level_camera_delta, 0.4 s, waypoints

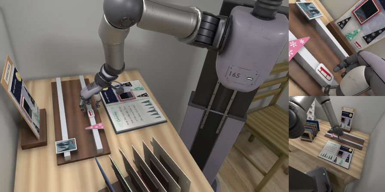R -147 576 640, 0 100 0, -94 0 -35, 20, tips 13 17 105, 12 62 106, 5 36 63, -8 34 56. Base. Camera 623, 7 61 79, 99 -11 0

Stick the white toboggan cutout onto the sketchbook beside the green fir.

R500508500500500500501t500500500i500500500m500501500r500500500
